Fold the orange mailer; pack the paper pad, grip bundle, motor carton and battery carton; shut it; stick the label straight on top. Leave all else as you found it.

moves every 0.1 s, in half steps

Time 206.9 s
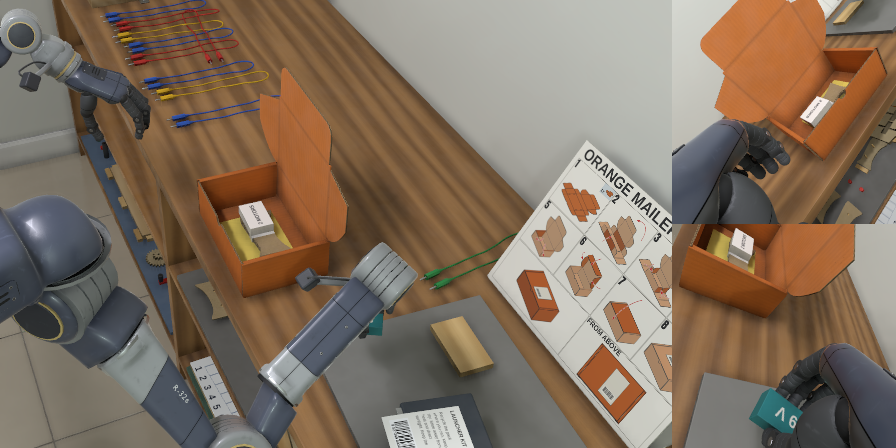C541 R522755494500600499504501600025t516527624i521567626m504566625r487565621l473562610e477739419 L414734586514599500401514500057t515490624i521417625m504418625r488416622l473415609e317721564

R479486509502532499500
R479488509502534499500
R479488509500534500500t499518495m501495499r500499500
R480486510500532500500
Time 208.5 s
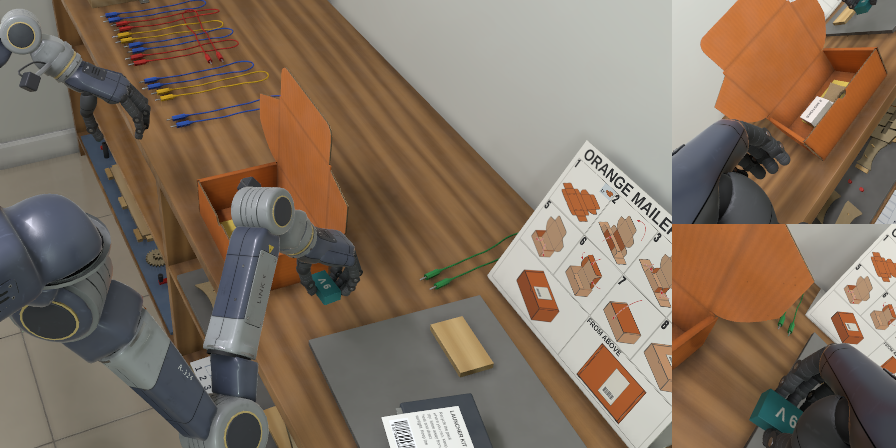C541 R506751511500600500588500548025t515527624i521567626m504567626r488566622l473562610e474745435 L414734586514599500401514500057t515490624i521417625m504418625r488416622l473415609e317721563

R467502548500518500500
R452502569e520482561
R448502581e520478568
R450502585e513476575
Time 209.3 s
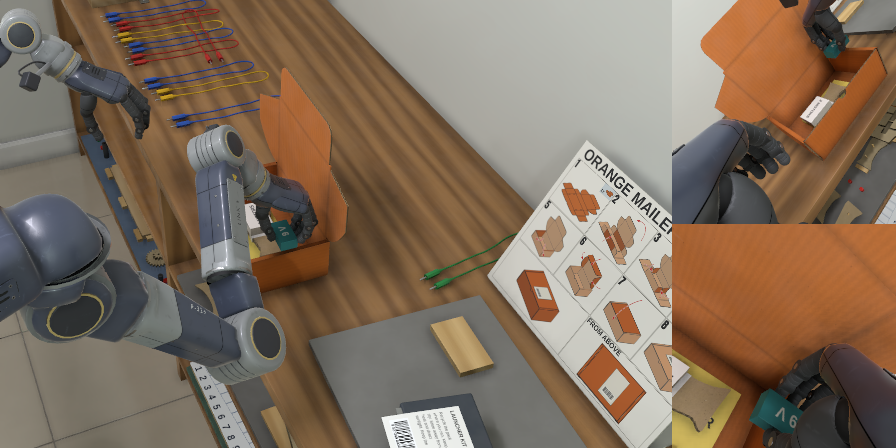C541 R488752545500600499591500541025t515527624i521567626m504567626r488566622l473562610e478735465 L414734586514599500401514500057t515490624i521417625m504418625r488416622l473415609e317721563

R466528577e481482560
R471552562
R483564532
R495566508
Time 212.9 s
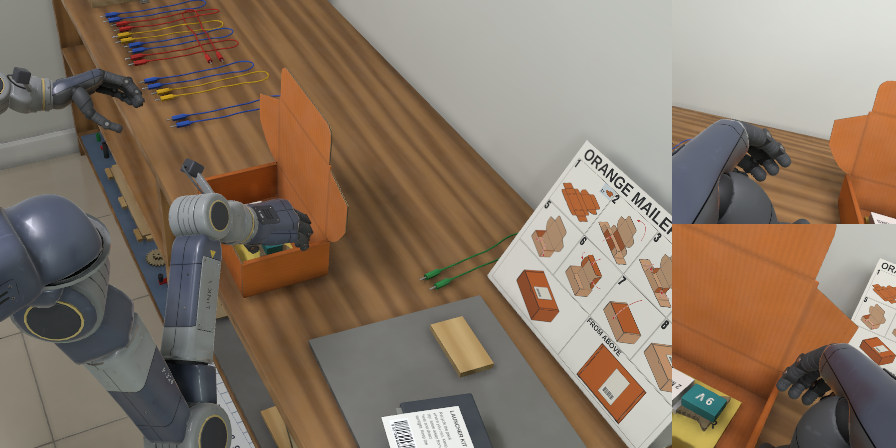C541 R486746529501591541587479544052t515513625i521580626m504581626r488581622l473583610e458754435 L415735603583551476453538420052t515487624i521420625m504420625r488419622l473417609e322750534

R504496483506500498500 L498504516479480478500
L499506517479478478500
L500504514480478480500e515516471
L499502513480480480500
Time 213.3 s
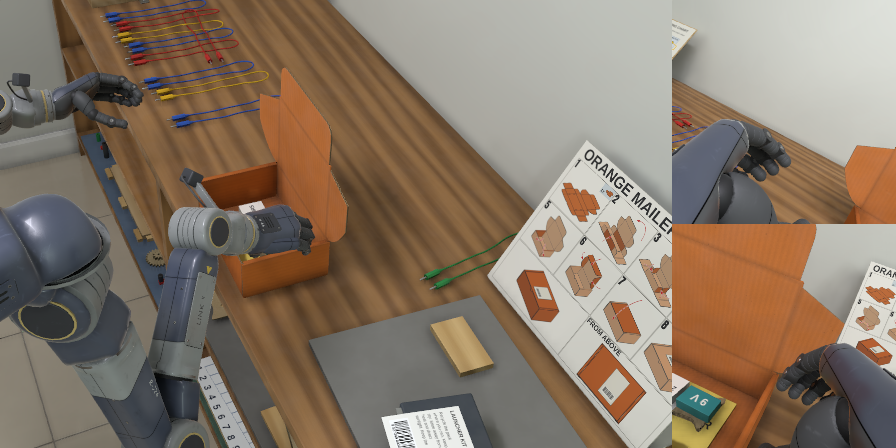C541 R486745528502590543587477544052t515513625i521580626m504581626r488581622l473583610e454756433 L415735607593533484473530409052t515487624i521420625m504420625r488419622l473417609e326754527

L498500511480480480500
L499502513480480480500
L500502514480480480500
L501504513479480478500
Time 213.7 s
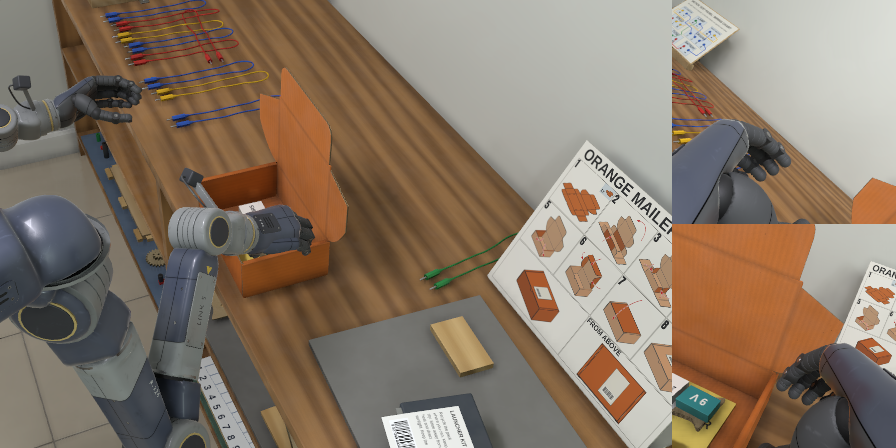C541 R486745527502590543587477543052t515513625i521580626m504581626r488581622l473583610e454756433 L415735611598517494491518402052t515487624i521420625m504420625r488419622l473417609e330757521

L500502512479478478500
L500502512478478481500
L499502510481482481500
L499500506490488488500
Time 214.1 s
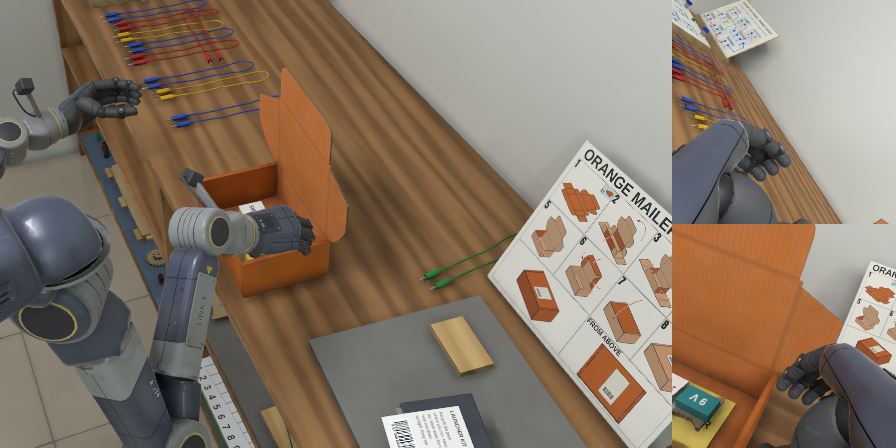C541 R486745527502590543587477543052t515513625i521580626m504581626r488581622l473583610e454756433 L415735614600501508508502400052t515487624i521420625m504420625r488419622l473417609e335759516

hold
hold
hold
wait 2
L499500498498500501500
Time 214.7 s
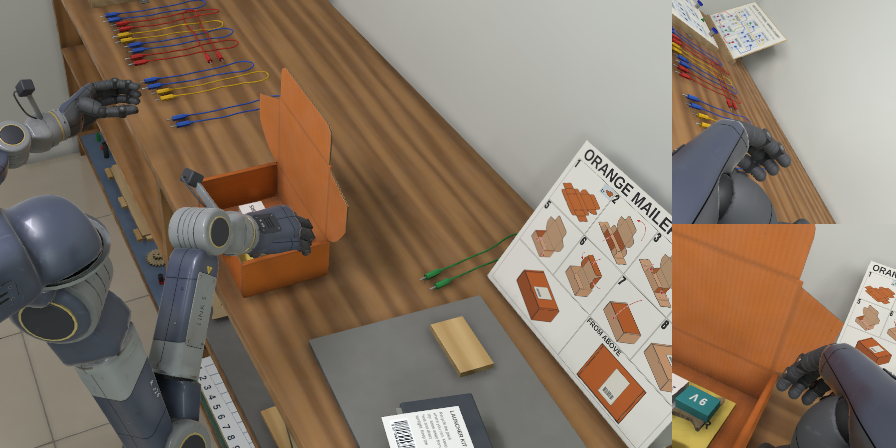C541 R486745527502590543587477543052t515513625i521580626m504581626r488581622l473583610e454756433 L415735615599500510510501401052t515487624i521420625m504420625r488419622l473417609e335759515

hold
hold
hold
B501507492
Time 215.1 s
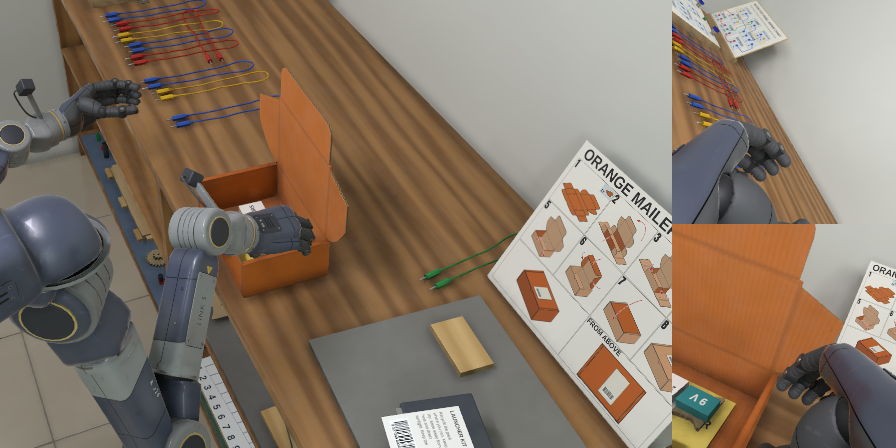C541 R486745527502590543587477543052t515513625i521580626m504581626r488581622l473583610e454756433 L415736615599500510510500401052t515487624i521420625m504420625r488419622l473417609e335759515

B502519478
L497500502 B503531463
B504542451
B506551440
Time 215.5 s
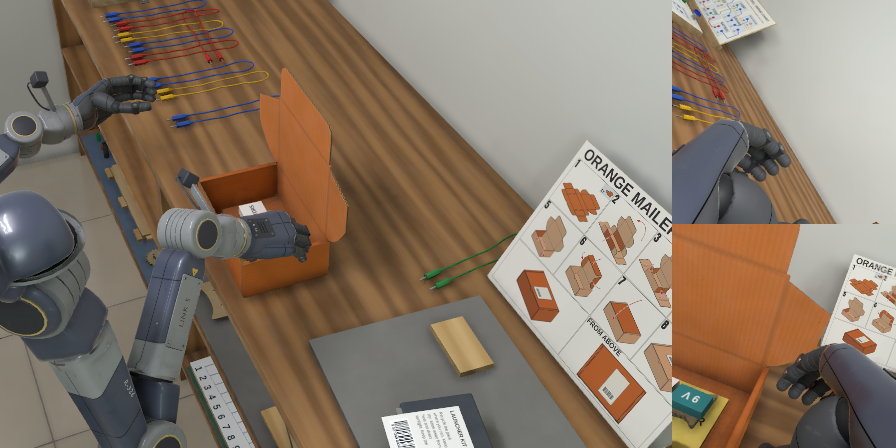C541 R485745524506590543591477534052t515513625i521580626m504581626r488581622l473583610e443756434 L423735618600501500500500400052t515487624i521420625m504420625r488419622l473417609e333759528

R496498500500500500500 B507557433
B508559430
B508558430
B507555434
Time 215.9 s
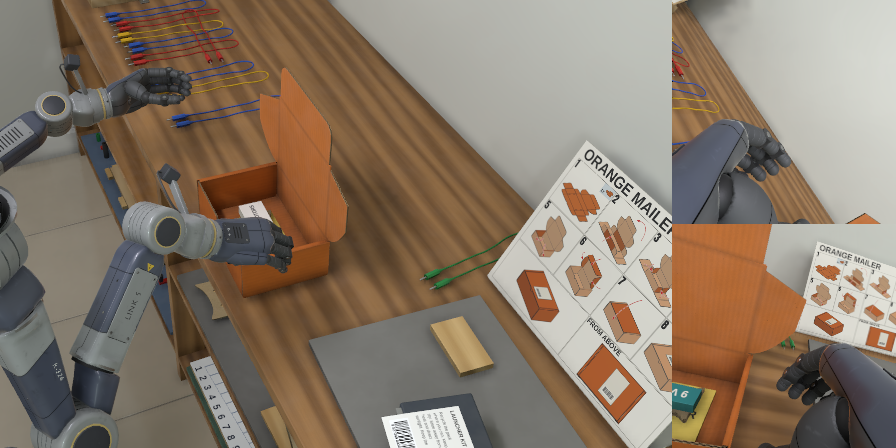C541 R479745520515590541596477515052t515513625i521580626m504581626r488581622l473583610e420756439 L439736625598500479479500402052t515487624i521420625m504420625r488419622l473417609e332759555

B506549442
B505540452
R501500494 B503528465
B501516481
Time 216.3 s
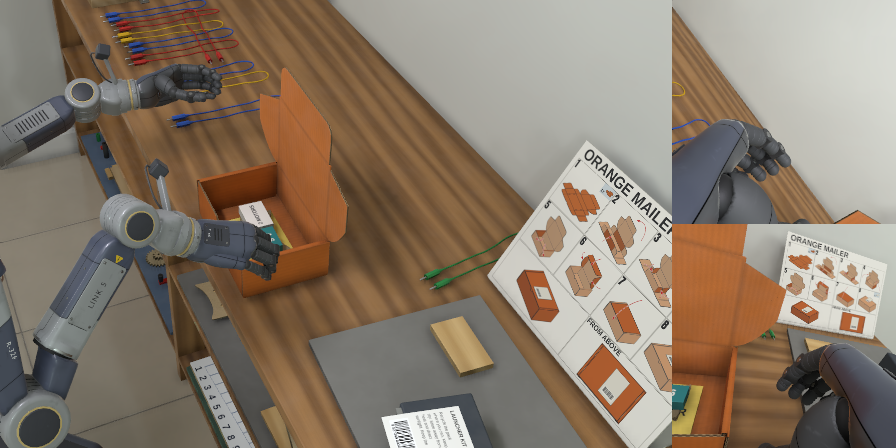C541 R475745517521590538597477500052t515513625i521580626m504581626r488581622l473583610e404756446 L451736627594500465465500406052t515487624i521420625m504420625r488419622l473417609e335759573

hold
hold
hold
hold
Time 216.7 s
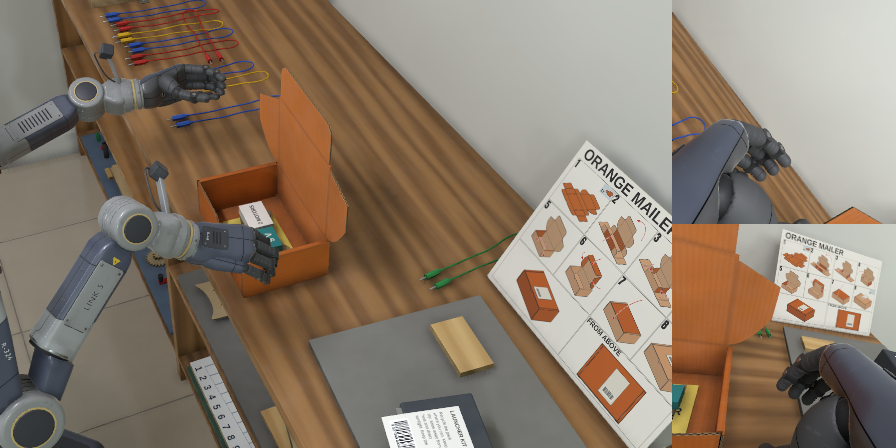C541 R475745516521590538597477499052t515513625i521580626m504581626r488581622l473583610e403756447 L452735626593500464464500407052t515487624i521420625m504420625r488419622l473417609e335759574

hold
hold
hold
hold
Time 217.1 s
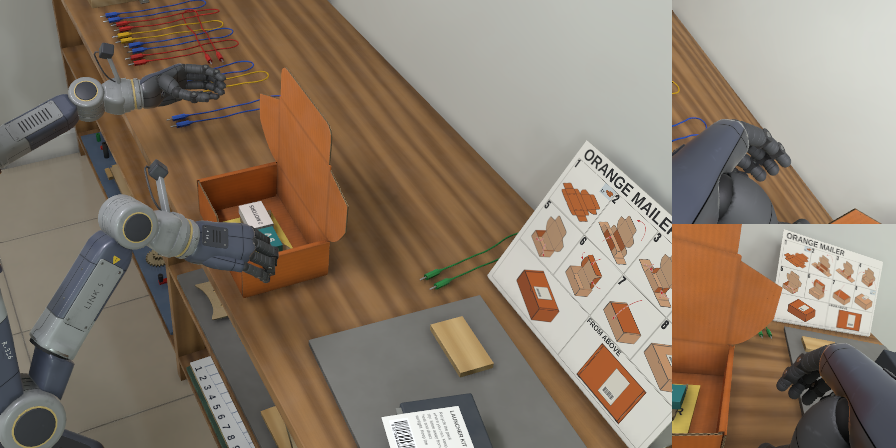C541 R475745516521590538597477499052t515513625i521580626m504581626r488581622l473583610e403756447 L451736627593500464464500407052t515487624i521420625m504420625r488419622l473417609e335759574

R498496508514496503500
R499494520527490509500
R498492523531488511500
R500492522533490510500
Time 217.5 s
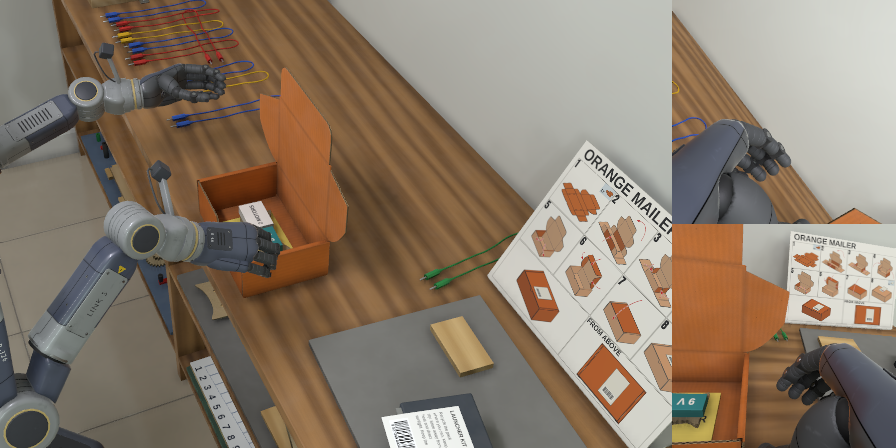C541 R475744520514584553598482502052t515513625i521580626m504581626r488581622l473583610e401756447 L452736626593500464464500407052t515487624i521420625m504420625r488419622l473417609e335759574

R500492522533490510500
R501492523533490510500
R499494524531490508500
R498496523533490510500
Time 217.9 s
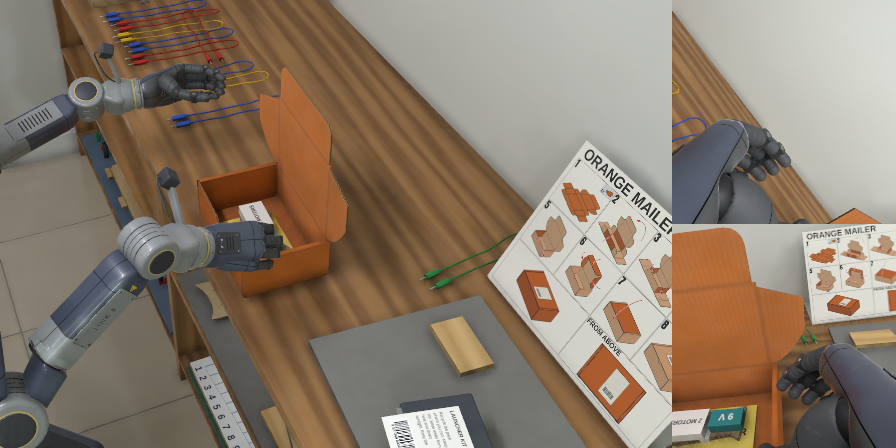C541 R475742527504569572599489506052t515513625i521580626m504581626r488581622l473583610e397758449 L452736626593500464464500407052t515487624i521420625m504420625r488419622l473417609e335759574

R498494523533490510500
R499492524533490510500e496500498
R499494524531490511500
R499496524530490509500 L504500500
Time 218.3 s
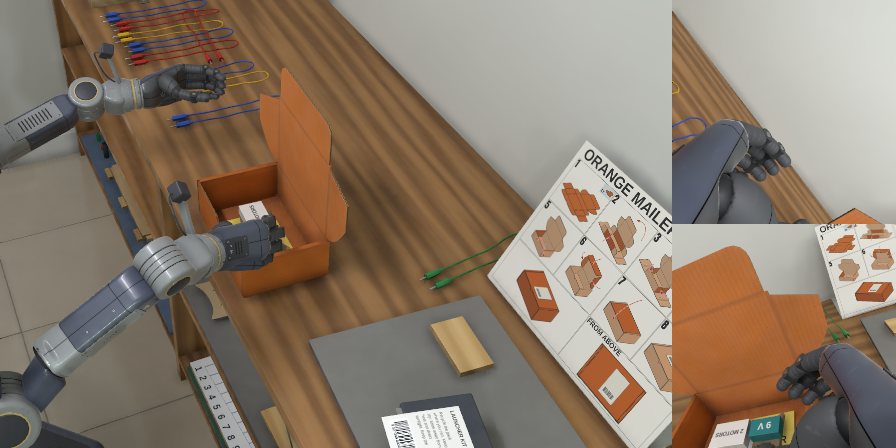C541 R474740533492550586599495512052t515513625i521580626m504581626r488581622l473583610e395758449 L452736626593500464464500407052t515487624i521420625m504420625r488419622l473417609e335759574

R497496525531490508500 L538508497
R497494525533490510500 L574516497
R500494526533490510500 L590518499500506500500
R500496526533488510500 L589516502500510500500
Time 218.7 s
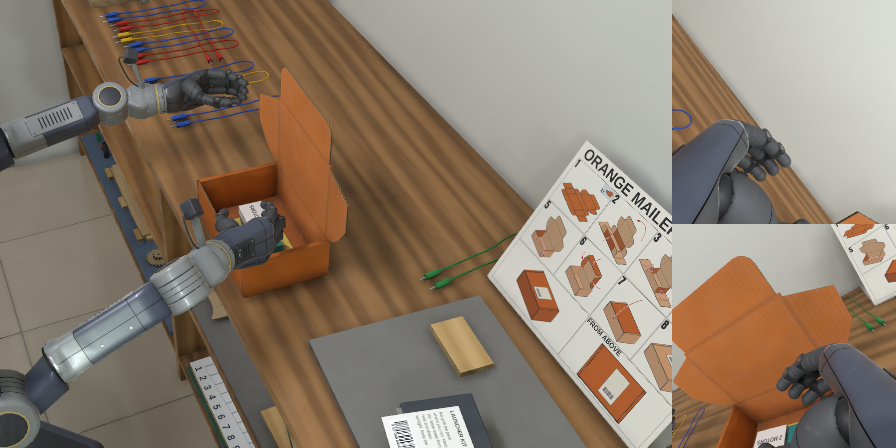C541 R474739539482527595598498519052t515513625i521580626m504581626r488581622l473583610e395758450 L465738626592500462462500408052t515487624i521420625m504420625r488419622l473417609e340755587

R498496527533488510500 L584512508500514500500
R497496525530490509500 L580506510500518500500
R496506527524494508500 L569502501500518500500
R495520529518496505500 L556500488500514500500
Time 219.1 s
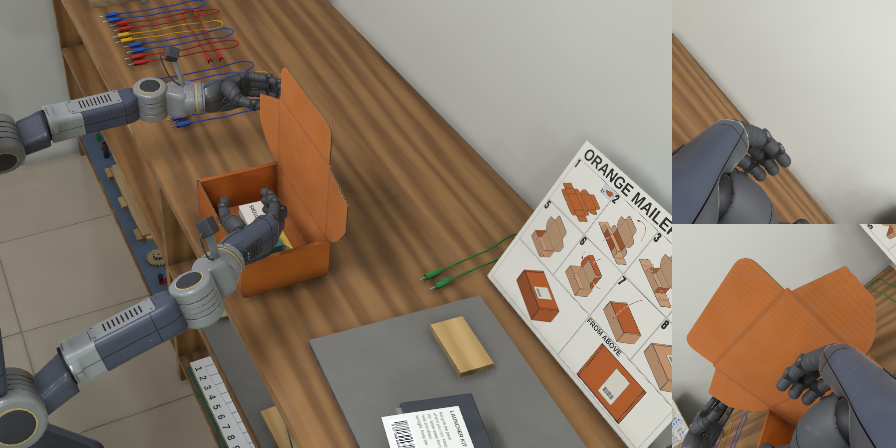C541 R474738545474505597597500526052t515513625i521580626m504581626r488581622l473583610e396758451 L482740627587500450450500413052t515487624i521420625m504420625r488419622l473417609e355749596

R491534530509498503500 L538500471
R489540524 L523498459
R491540513 L509498470
R497534502
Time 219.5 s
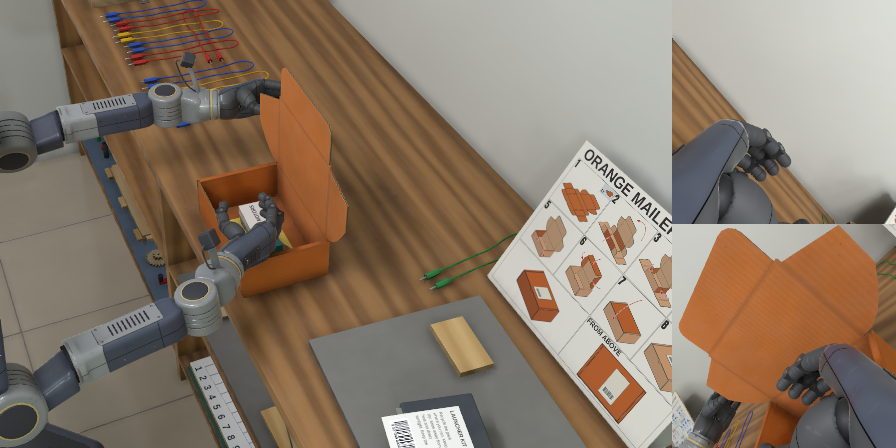C541 R472746551473500596596500527052t515513625i521580626m504581626r488581622l473583610e395759453 L489740621585500448448500415052t515487624i521420625m504420625r488419622l473417609e359749596

R498524501 L499498498
hold
Rl499500499
Rl498500499
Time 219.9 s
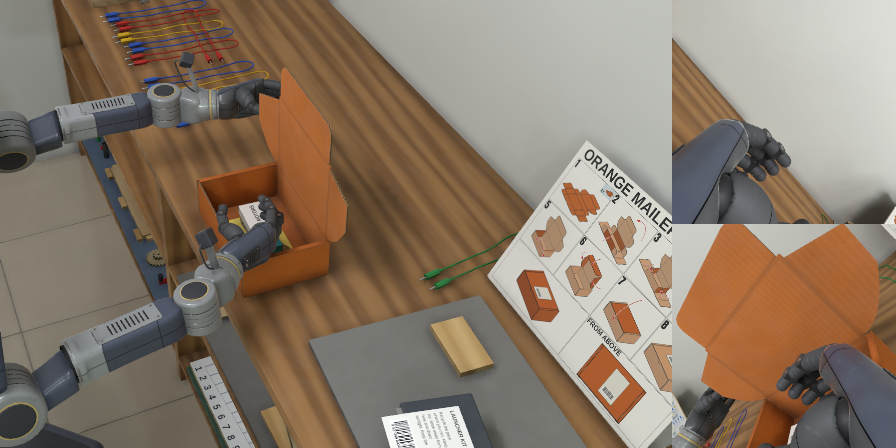C541 R472747551474505596596498526052t515513625i521580626m504581626r488581622l474583609e396759453 L488740620585500448448500415052t515487624i521420625m504420625r488419622l473417609e360749595

hold
hold
R501516497510498508500 L502500499
Rl498499501 L503500498
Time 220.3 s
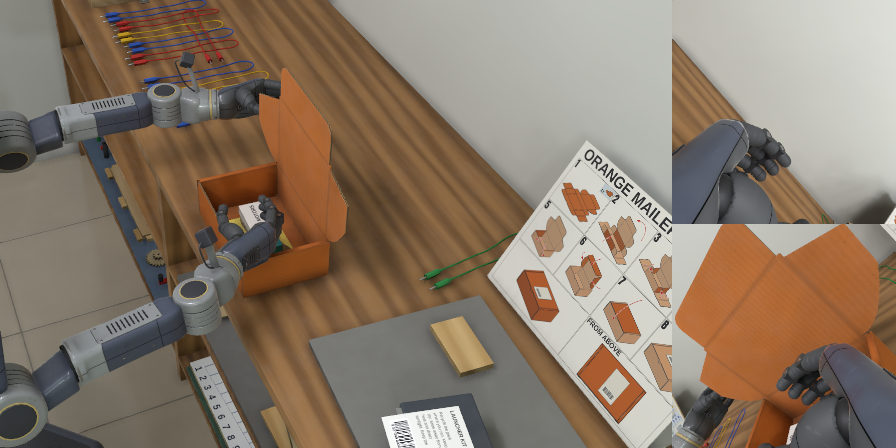C541 R472747551474505596596498526052t515513625i521580626m504581626r488581622l473583608e396759453 L488740621586500448448500414052t515487624i521420625m504420625r488419622l473417609e360749595

hold
Rl498500501
Rl498500500
hold
R501520497l498500500 L493502497500496500500
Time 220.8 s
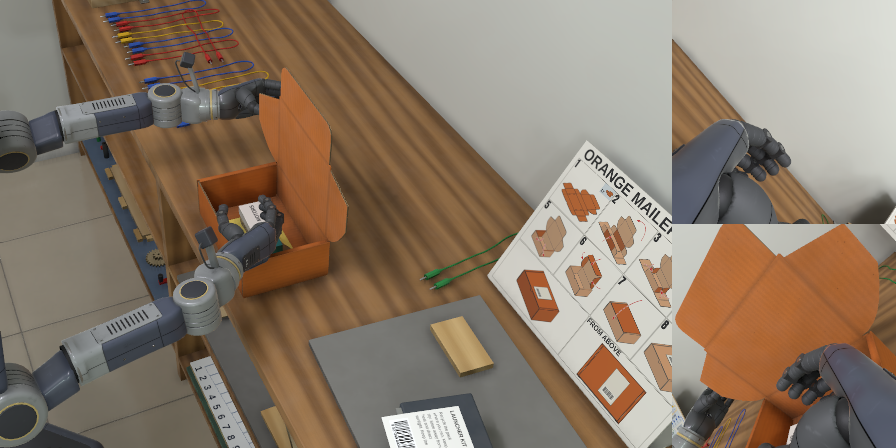C541 R472747551474505596596498526052t515513625i521580626m504581626r488581622l473582609e396759453 L488740620586500448448500414052t515487624i521420625m504420625r488419622l473417609e360749595

R501528497 L478500495500486500500e466506503
R499536498 L468498495501478502500e445498526
R499538498 L471492488502476499500e445480552
L476496485501478497500e456460569
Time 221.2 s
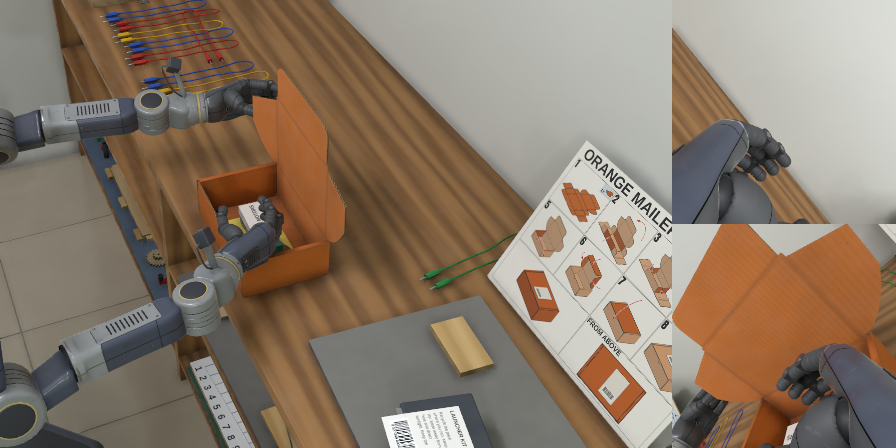C541 R472748551474507596596495526052t515513625i521580626m504581626r488581622l473583609e396758453 L482739620592500461461501408052t515487624i521420625m504420625r488419622l473417609e350747601

Rl497500500 L479510485498478501500e469466551
R501534497 L479510482498478501500e480490517
L477506475501472502500e489510490
L478504469501466502500t499501500
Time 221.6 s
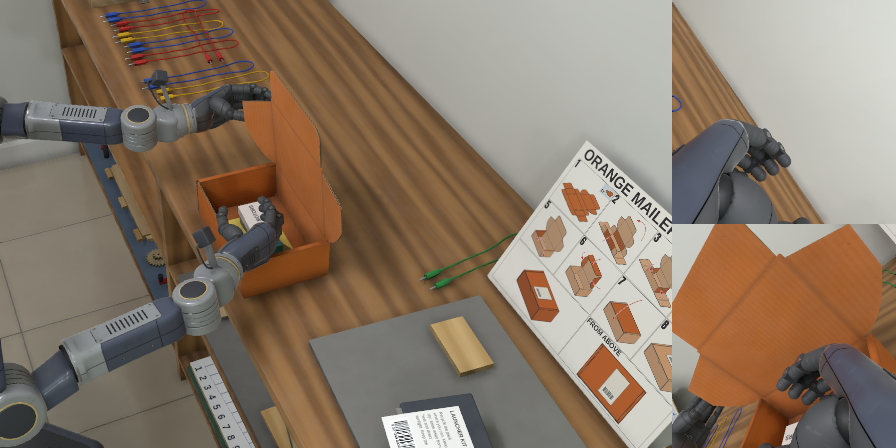C541 R472748551474508596596495526052t515513625i521580626m504581626r488581622l473583609e396758453 L476740618598499479479500402051t516486624i521420625m504420625r488419622l473417609e345744606

Rl497499500 L482502464501466502500
L487502461501466502500
L492502458500470500500t499503500
L499504458500480500500
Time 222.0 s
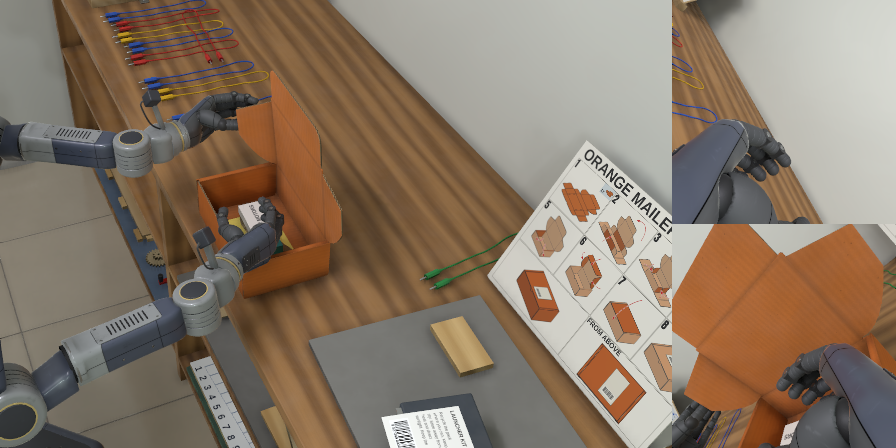C541 R472748550474508596596495526052t515513625i521580626m504581626r488581622l473582609e396758453 L471740611600500504504500400050t515485624i521420625m504420625r488419622l473417609e348750597

Rl496500500 L508504464501500502500e512504492
L514502474501518502500e492496510
L517502489500528500500e479490519
Rl496500500 L517502496500534500500t499503500e474486526
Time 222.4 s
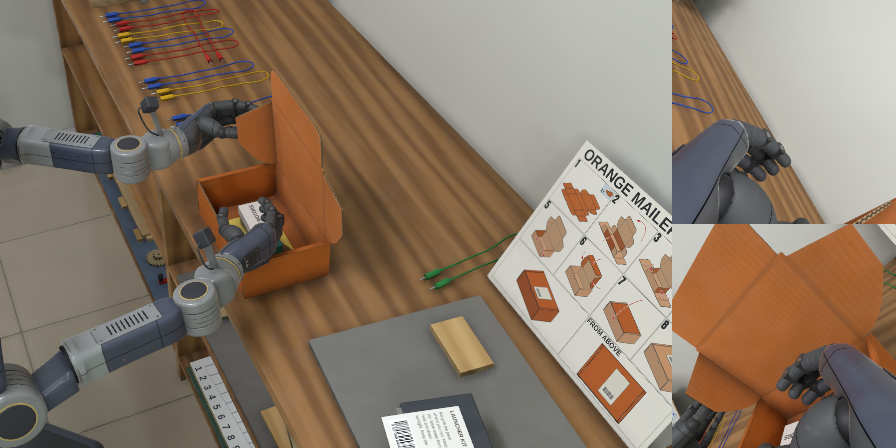C541 R472748550474508596596495526052t515513625i521580626m504581626r488581622l472583609e396758453 L472740606600500495495500400051t515486624i521420625m504420625r488419622l473417609e347749598

R498534501 L516502499500536500500e474482533
L515502497500538500500t499503501
Rl498500500 L516502499501538502500t500503501
Rl498499500 L516502499501536502500
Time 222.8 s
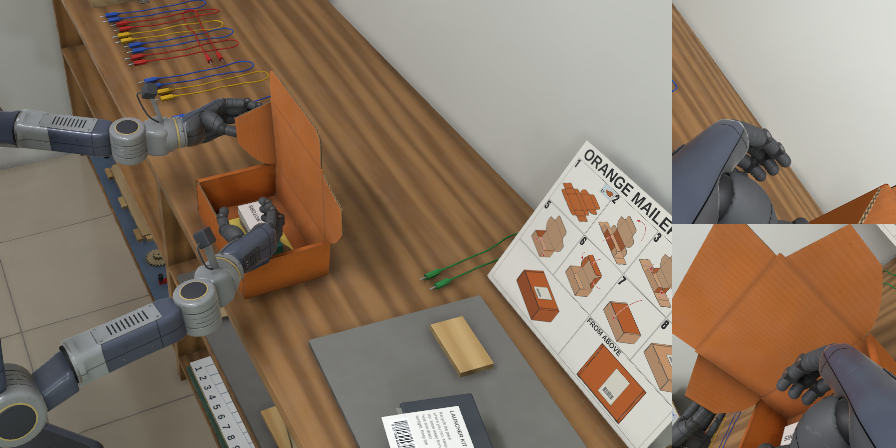C541 R473748550475508596596495526052t515513625i521580626m504581626r488581622l471583609e396759453 L475740605595500468468500405050t514485625i521420625m504420625r488419622l473417609e343745605

L517498496500536500500t500505500
Rl497499500 L518500495500536500500
L516506495501536502500
L513512494500536504500t501506500
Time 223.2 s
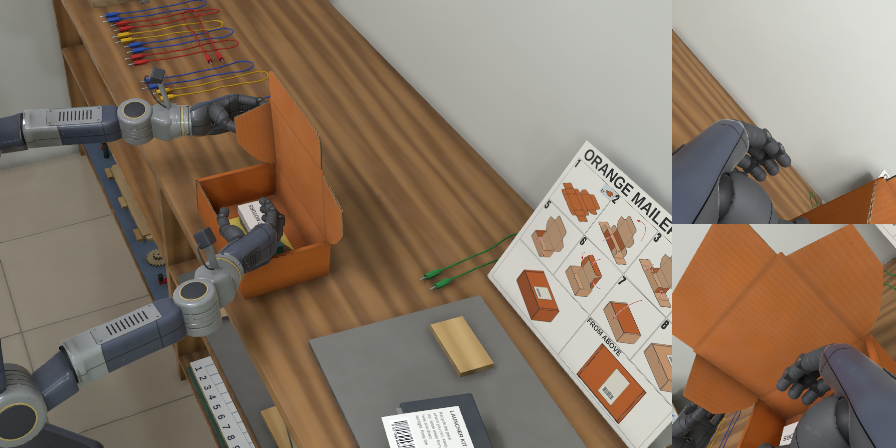C541 R473748550475508596597496526052t515513625i521580626m504581626r488581622l471582609e396759453 L477739604583500444444500417050t515485625i521420625m504420625r488419622l473417609e345750597

Rl497500501 L512508490501536502500
L515502490500536500500
Rl498500500 L517502489500536500500t500507499
Rl499499500 L517502489500536500500
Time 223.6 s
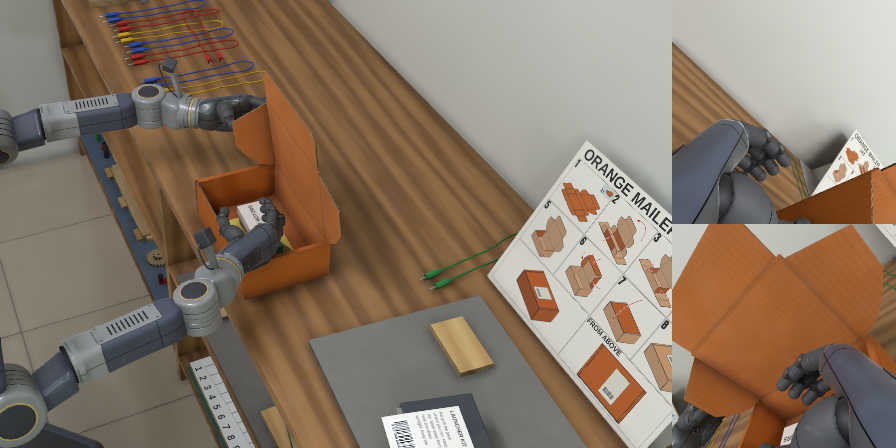C541 R473748550475508596597496526052t515513625i521580626m504581626r488581622l471582610e396759453 L478740602564500424424500436052t515487625i521420625m504420625r488419622l473417609e352748599

L517502489500536500500
Rl499500500 L516502487500534500500t499504500
Rl499500500 L514502484500526500500
Rl499500500 L510500479501518502500t499502500
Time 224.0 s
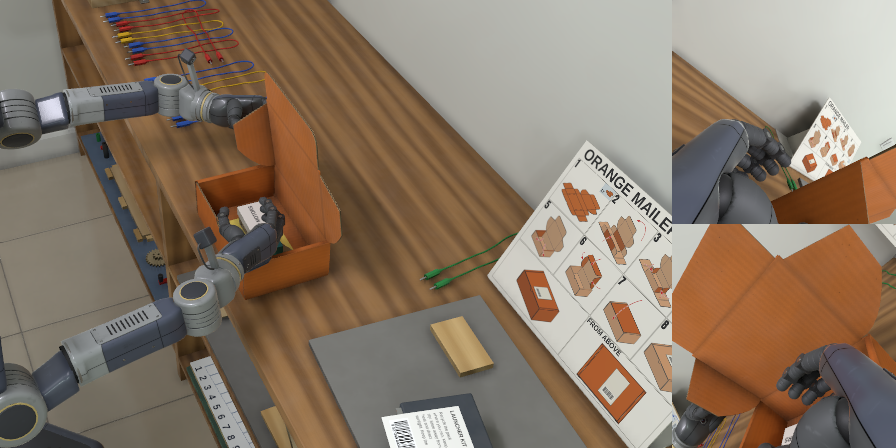C541 R473748550475507596597496526052t515513625i521580626m504581626r488581622l472582610e396759453 L480740599544499410410500456055t515490624i521420625m504420625r488419622l473417609e362741605

Rl499500500 L508502471501510502500t500500501e508492505
Rl499500500 L505502471e496502498
Rl499500500 L504502481t500499501e492506495
Rl499500500 L506504494500498500500t500498500e496504498
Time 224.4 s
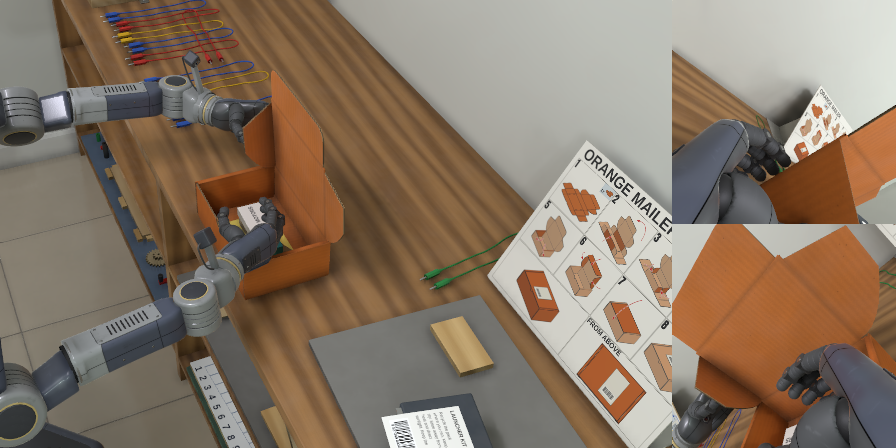C541 R473748550475507596597496526052t515513625i521580626m504581626r488581622l473582609e396758453 L480740594539500408408500461055t515490625i521420625m504420625r488419622l473417609e363741605

L506504498t500498500
Rl499500500 Lt500498500
Lt500498500
Rl499501500 Lt500498500
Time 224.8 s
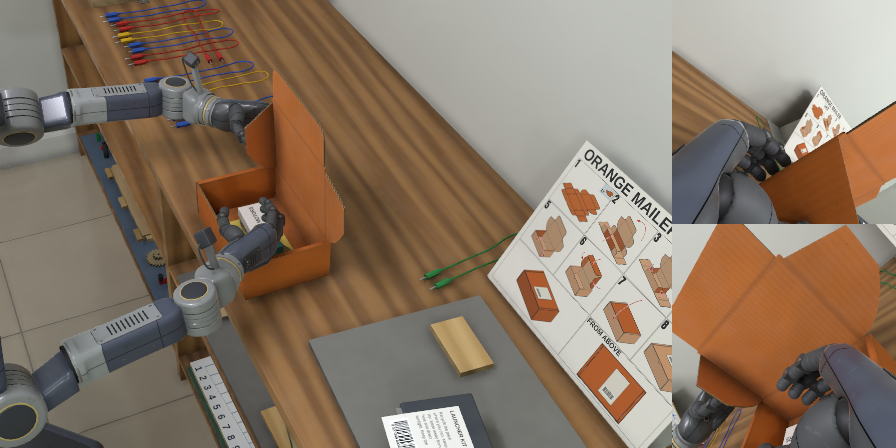C541 R473748550475508596597496526052t515513625i521580626m504581626r488581622l474583609e396758453 L480740594540500408408500460053t515488625i521420625m504420625r488419622l473417609e363741605

L506502494t500494499i500506500m500506500r500506500l500505500
L511502484500496500500t500488499i500512500m500512500r500512500l500511500
L517502475500494500500t500488500i500512500m500512500r500512500l500511500
L520502475t500489500i500499500m500499500r500499500l500509500
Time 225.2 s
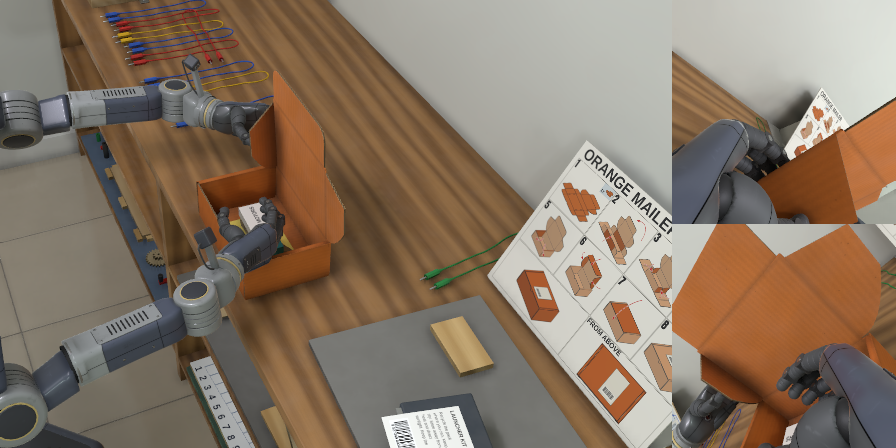C541 R473748550475508596597496526052t515513625i521580626m504581626r488581622l474584609e396758453 L481740592542500409409500458037t515481624i521429625m504428625r488428622l473426609e363742604

L518504479t501493499i500503499m500501499r500502499l500504500
L515504483t502480494i499510497m500505498r500505499l500501500
Rl498499500 L516504487t503469488i499520495m500511497r500505499l500502500
L516502487t503470487i499518495r500505499l500503500
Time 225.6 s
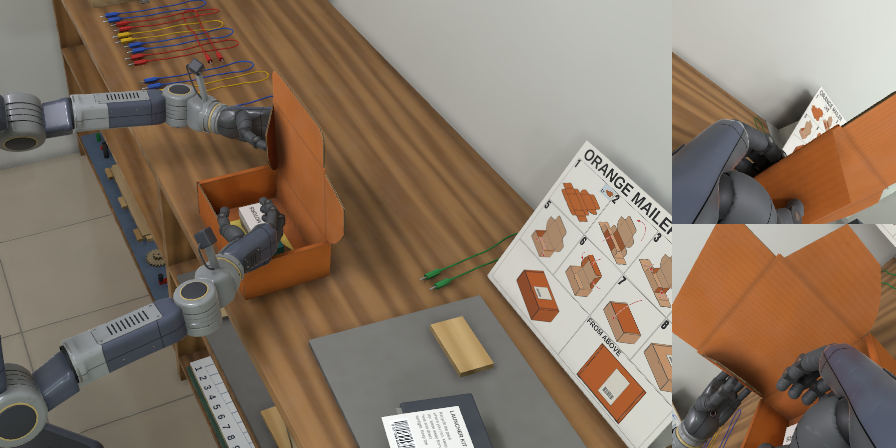C541 R473748550475507596597496526052t515513625i521580626m504581626r488581622l474584609e396758453 L484740589542500409409500458016t516465621i521435624m504432624r488431621l473429609e365742602

L516502487t502476490i500519494m501512497r500504499
L513502491t501488496i500517495l500502500
L513504491t500493498i499514496m500507499r500502500l500502499
Rl498500499 L514504489t499496499i499509498m500505499
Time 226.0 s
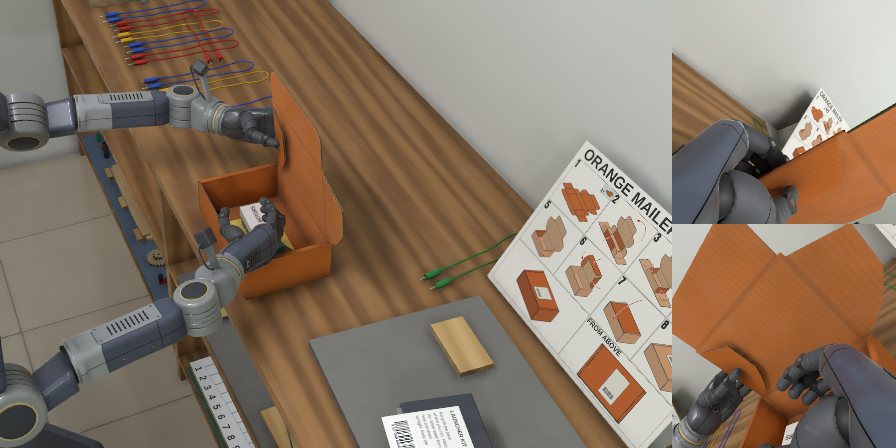C541 R473748550475508596597496526052t515513625i521580626m504581626r488581622l474583609e396758453 L486740588543499410410500457003t517458619i521441623m505439623r488435620l473432609e366742602

L516506487t498501501i499505499m500502500r500499501l500501500
L515506486t498505503i500502500m500501501
Rl498499500 L515506486t498508503i500500501m500499501
L513504491i500501501m500500501
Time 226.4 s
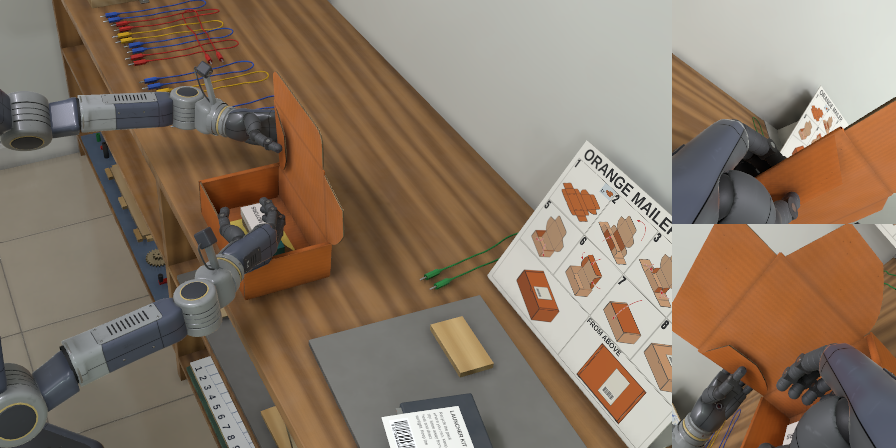C541 R473748550475508596597496526052t515513625i521580626m504581626r488581622l473583608e396758453 L488740587542500409409500458008t515464622i521441624m504439624r488434621l473433609e368741602

L511502498501500502500
Rl499499501 Lt500502501i500501500
Rl499499501 L506502498
Lt501501501
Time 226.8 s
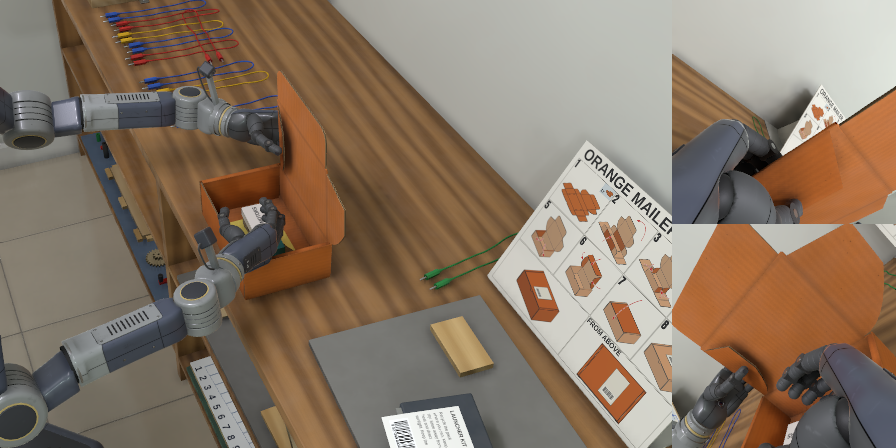C541 R473748550475508596597496526052t515513625i521580626m504581626r488581622l474582609e396758453 L489740587542500409409500458014t514469624i521441625m504439625r488434621l473433609e369741602

Rl499501500 Li500499500
L503502498t501500500r500499500
Rl499502500
hold
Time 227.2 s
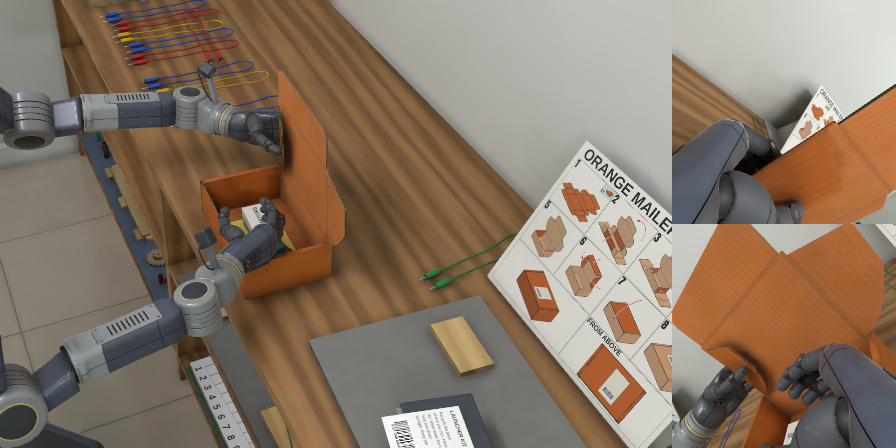C541 R473748550475508596597496526052t515513625i521580626m504581626r488581622l474583609e396758453 L489740586542500409409500458016t515470624i521439625m504439625r488433621l473433609e369741602

Lt501500500
Lr500499500
Lm500501500
Rl498499500 L506504498
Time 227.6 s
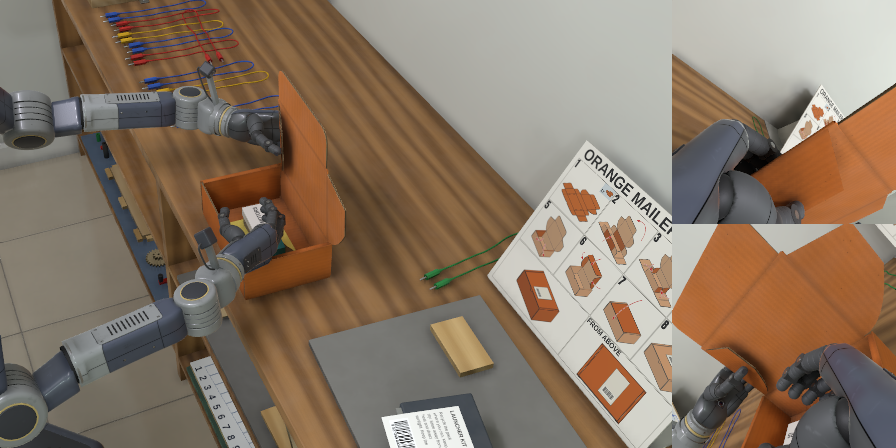C541 R473748550475508596597496526052t515513625i521580626m504581626r488581622l474584609e396758453 L489740586542500409409500458017t515471624i521439625m504439625r488432621l473433609e369741602

L506506498
Lr500499500
hold
hold
Rl498499501 L509504496500504500500
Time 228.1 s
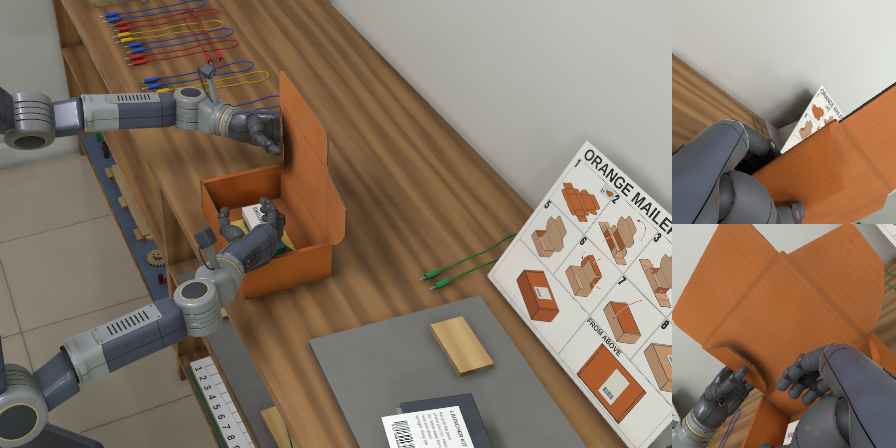C541 R473748550475508596596495526052t515513625i521580626m504581626r488581622l474583609e396758453 L489740586542500409409500458017t516471624i521439625m504439625r488431621l473433609e370740602

L513502494500508500500m500501500
L508502497t500501500i500499500m500499500r500499500l500499500
L500502500t500503500i500497500m500497500r500498500l500497500
Rl499500500 L496502500t500504500i500496500m500495500r500496500l500496500
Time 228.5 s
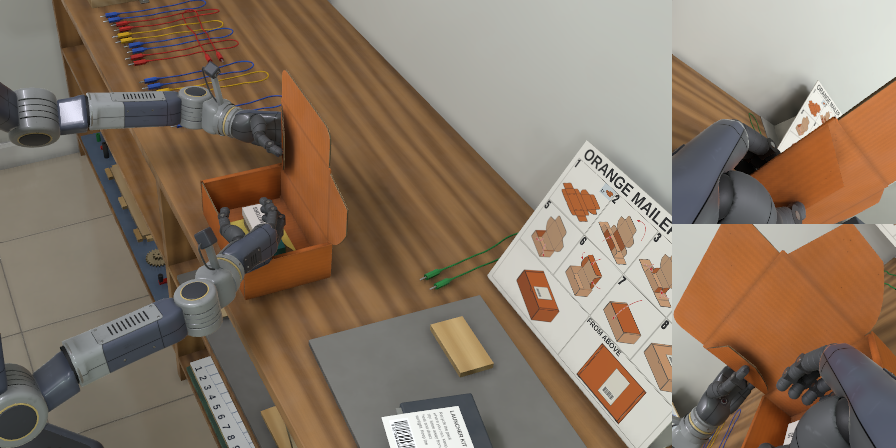C541 R473748550475508596597496526052t515513625i521580626m504581626r488581622l473583610e396758453 L490740586539500408408500461020t516472624i521438625m504438625r488430621l473432609e372739602

L495502503t500506500i500493500m500493500r500494500l500494500
L496502505t500514500i500484500m500484500r500487500l500487500
L494502506t500517500i500483500m500485500r500488500l500490500
L494502506t499516499i500489500m500490500r500494500l500492500
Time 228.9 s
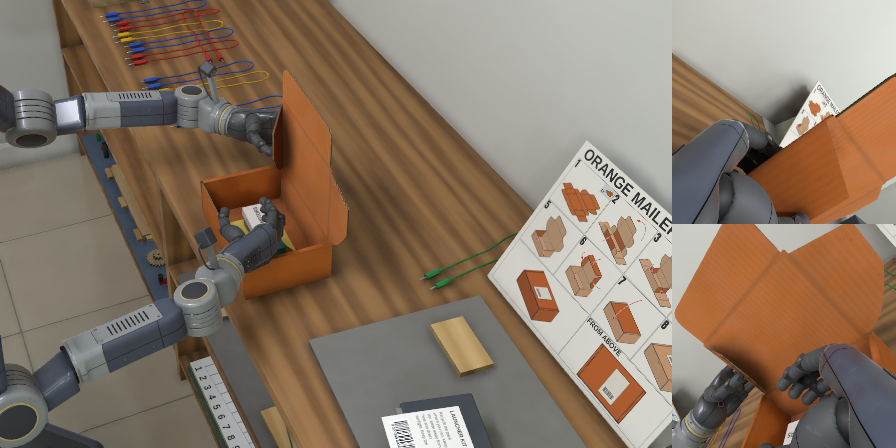C541 R473748550475508596596495526052t515513625i521580626m504581626r488581622l474583610e396758453 L488740587539500408408500461047t516485625i521423625m504423625r488419621l473420609e370740602

L494502506t499511499i500497500r500501500
L494502506r500502500
Rl499500499 L494504509t500502499
L492504510t500498500
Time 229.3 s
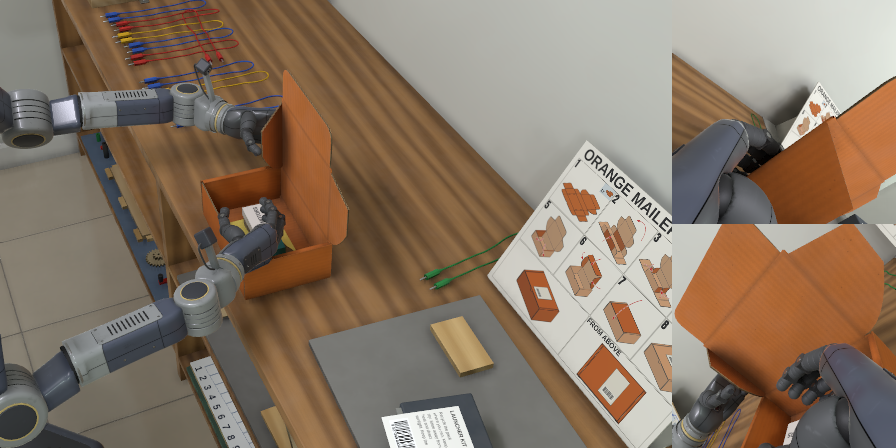C541 R473748550475508596596495526052t515513625i521580626m504581626r488581622l474583609e396758453 L486740589539500408408500461061t515496624i521420625m504420625r488419621l473417609e368740603

R495530503 L490502511t500496500e488498510
R497512499 L489502516t500495501
R501490497e497500499 L490502521t500494501
R501468494e501498494 L488502526
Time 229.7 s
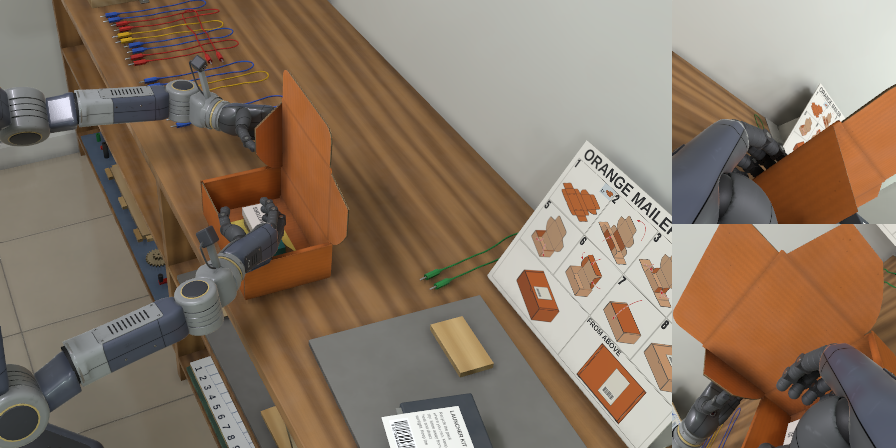C541 R473747550474507596596498526052t515513625i521580626m504581626r488581622l473583609e397758452 L483741592539500408408500461057t515492624i521420625m504420625r488419621l473417609e366740605

R503452486514500507500l499499501e504498495 L483498530
R513454461l499500501e505496490 L474492538500492500500t500498500
R530468433 L467490548500484500500t500498500
R541476416 L459490558500474500500
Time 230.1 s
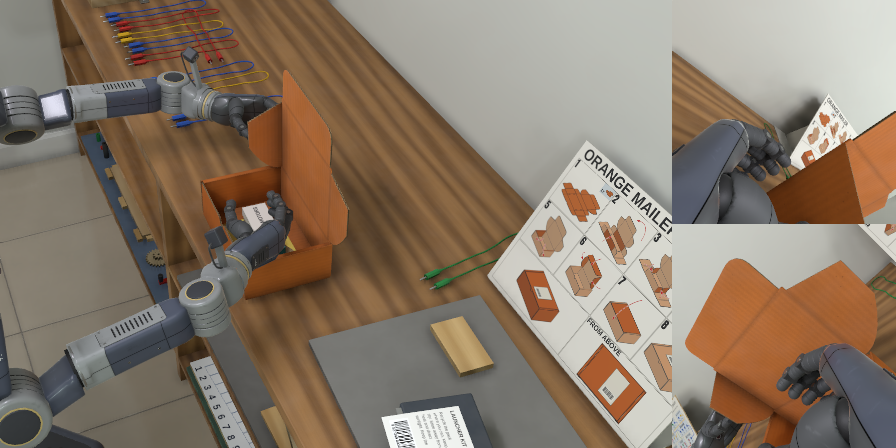C541 R477738542474501597597499526052t515513625i521580626m504581626r488581622l472583609e398758450 L479740601545500411411500455053t515488624i521420625m504420625r488419621l473417609e360741606

R544482417501502502500 L452492555500470500500
R543492430500514500500 L448492500
R542500444500528500500 L444490439500500500500e441532467
R541502450500534500500 L443492408500508500500e443530460
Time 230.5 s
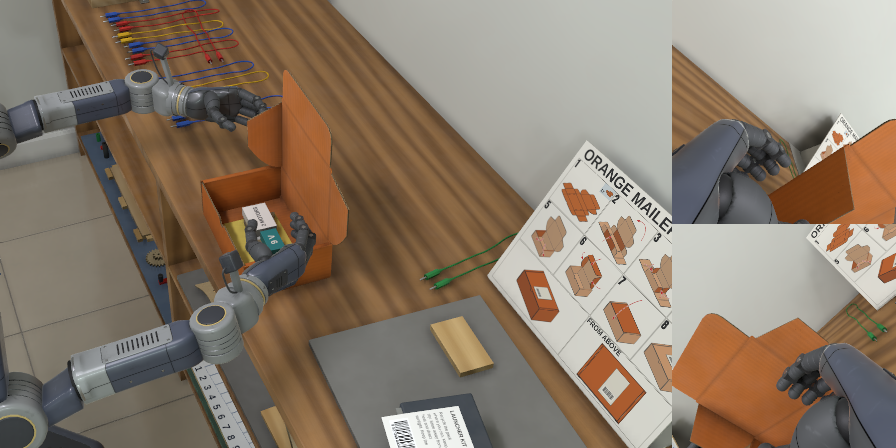C541 R488736527485500599599500515052t515513625i521580626m504581626r488581622l472583610e398757448 L468738602556500417417499444052t515487624i521420625m504420625r488419621l473417609e346748601

R541502452502534499500 L445494404500510500500e452528452
R542504454502534499500 L472498401e472524454
R542504454500534500500 L501504397e492520462
R543504453500534500500 L516512404e507514470
